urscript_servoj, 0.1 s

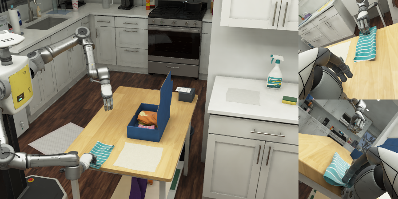R joints 34 50 -41 81 132 -56 -86, 602 -190 5, 6 56 -83, 9 82 56, 10, tips 17 42 132, 24 66 134, 6 70 134, -11 66 131. L joints 96 75 -114 124 85 -20 7, 576 215 173, 0 0 -100, -50 87 0, 44, tips 14 -21 134, 25 -81 135, 7 -81 135, -11 -81 131. Torso joints 739. Base. Camera 1273 -1701 1245, -18 87 -45, 98 21 0
servoj([0.5911, 0.8671, -0.7221, 1.4119, 2.3083, -0.9852, -1.5092]) # right
rq_move(230) # right
set_thumb([0.017, 0.042, 0.132]) # right
set_index([0.024, 0.066, 0.134]) # right
set_middle([0.006, 0.070, 0.134]) # right
set_ring([-0.011, 0.066, 0.131]) # right
servoj([1.6750, 1.3119, -1.9865, 2.1638, 1.4755, -0.3486, 0.1291]) # left
rq_move(148) # left
set_thumb([0.014, -0.021, 0.134]) # left
set_index([0.025, -0.081, 0.135]) # left
set_middle([0.007, -0.081, 0.135]) # left
set_ring([-0.011, -0.081, 0.131]) # left
set_torso([0.739])
set_base([0.000, 0.000, 0.0000])

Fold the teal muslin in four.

servoj([0.5914, 0.8691, -0.7221, 1.4159, 2.3079, -0.9838, -1.5063]) # right
set_thumb([0.016, 0.041, 0.132]) # right
set_index([0.024, 0.065, 0.134]) # right
set_middle([0.007, 0.071, 0.135]) # right
set_ring([-0.011, 0.065, 0.131]) # right
rq_move(147) # left
set_ring([-0.011, -0.082, 0.131]) # left
